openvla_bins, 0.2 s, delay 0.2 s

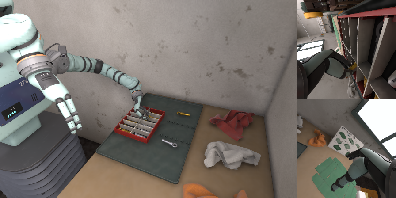R -191 44 409, 4 83 55, 68 38 -62, 81, tips 13 -10 103, 18 89 104, 3 90 105. L -6 95 918, 72 69 2, 44 -48 76, 6, tips 12 -29 105, 19 -47 106, 5 -47 105. Camera 1439, -4 -83 -56

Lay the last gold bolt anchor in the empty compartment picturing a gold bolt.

128 128 128 128 128 128 255 128 128 128 128 128 128 128 128 128 128 128 128 128 128 128 0 127 135 131 129 124 130 128 125 129
